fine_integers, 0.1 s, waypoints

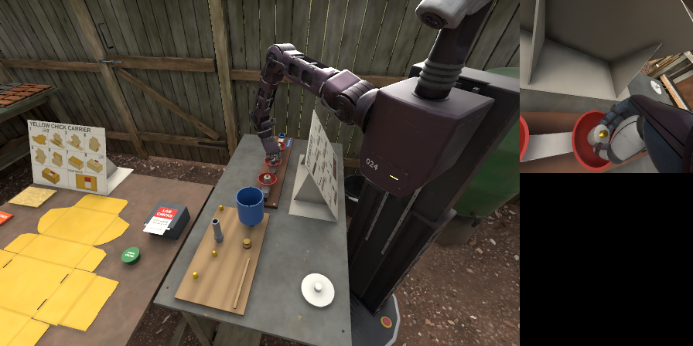R 110 -493 100, 1 -14 -99, -8 99 -14, 20, tips 12 23 104, 20 56 105, 5 54 105, -8 34 49, -18 34 44. Base. Camera 603 221 758, -39 -65 -65, -85 53 -3
10991,-49254,10011,-1295,31291,-2161,1976,1168,2257,10442,1977,5583,10543,505,5401,10540,-792,3351,4922,-1795,3407,4426,0,0,0

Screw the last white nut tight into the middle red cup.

10780,-49266,10014,3474,31321,-2162,601,1514,3712,9994,1892,4958,10368,459,4763,10232,-794,3403,4817,-1775,3419,4404,-1,-2,-2
